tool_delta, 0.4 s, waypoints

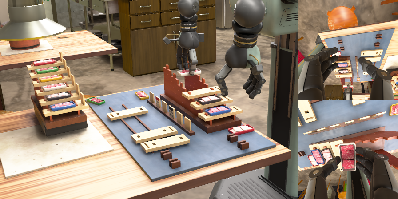R 128 432 1447, 0 100 0, -25 0 97, 36, tips 0 -28 145, 23 26 146, 0 26 146, -23 26 147. L 227 383 1057, -5 97 25, -98 0 -17, 53, tips 0 36 144, 23 -34 146, 0 -34 146, -23 -34 146. Base. Camera 616, -2 35 94, 100 5 0

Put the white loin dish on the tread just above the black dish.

R468467542500500483485t500513496i500493498m500494498r500492498 L500500500500500500501t500500500i500500500m500500500r500500500 B500500500
